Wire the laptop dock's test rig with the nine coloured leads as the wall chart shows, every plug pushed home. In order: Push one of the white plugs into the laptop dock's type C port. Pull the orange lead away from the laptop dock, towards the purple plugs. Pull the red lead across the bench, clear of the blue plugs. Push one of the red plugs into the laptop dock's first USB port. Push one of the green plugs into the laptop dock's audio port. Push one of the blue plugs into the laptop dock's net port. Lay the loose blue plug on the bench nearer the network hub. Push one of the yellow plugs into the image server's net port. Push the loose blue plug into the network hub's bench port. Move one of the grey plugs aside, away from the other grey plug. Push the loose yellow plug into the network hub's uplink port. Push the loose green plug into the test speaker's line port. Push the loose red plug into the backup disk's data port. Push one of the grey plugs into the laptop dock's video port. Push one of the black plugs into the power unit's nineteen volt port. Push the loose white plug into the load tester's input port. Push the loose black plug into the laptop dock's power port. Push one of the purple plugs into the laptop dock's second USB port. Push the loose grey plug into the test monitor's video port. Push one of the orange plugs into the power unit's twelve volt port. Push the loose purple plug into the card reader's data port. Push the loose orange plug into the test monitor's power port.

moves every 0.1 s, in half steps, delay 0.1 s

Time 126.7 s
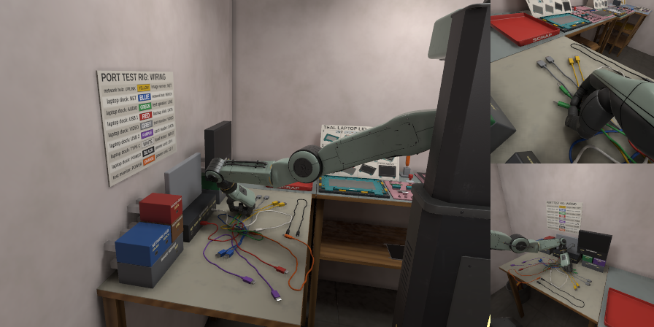C515 R497636553481590540598514514000t522547627i525566630m508552585r487548575e549564478

Rm500500496r500500497
Rm500500496r500501497
Rm500500496r500501497
R498500499m500500496r500501497
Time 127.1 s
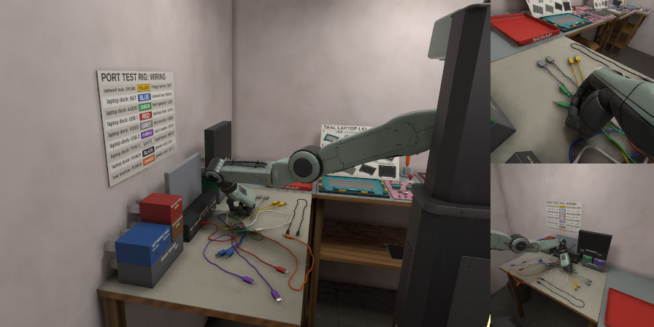C515 R497636553481590540598514514000t522547627i525566630m508553580r487549571e549564478

R498496499
R498488499m500501498r500501498
R498478499
R500472500m500501499r500501498
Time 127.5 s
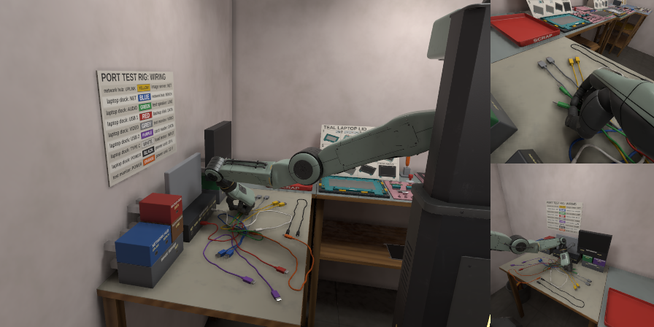C515 R496634553481590540598515514000t522547628i525566630m508553577r487550569e550566478

R502472501
R502476501
R500482500
R500488500
